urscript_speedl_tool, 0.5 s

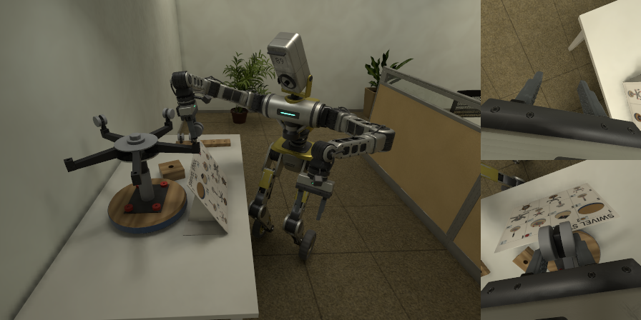R -182 437 966, 15 99 -2, -2 -1 -100, 40. L 230 584 658, -17 94 -29, -85 1 52, 62. Base. Camera 839, 0 51 86, 100 -1 0

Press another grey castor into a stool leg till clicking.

speedl(in_tool([0.002, 0.000, 0.029, 0.00, -0.19, 0.00]), a=5) # right
rq_move(255) # right
speedl(in_tool([0.000, 0.000, 0.000, 0.00, 0.00, 0.00]), a=5) # left
rq_move(112) # left
set_base([0.000, 0.000, 0.000])
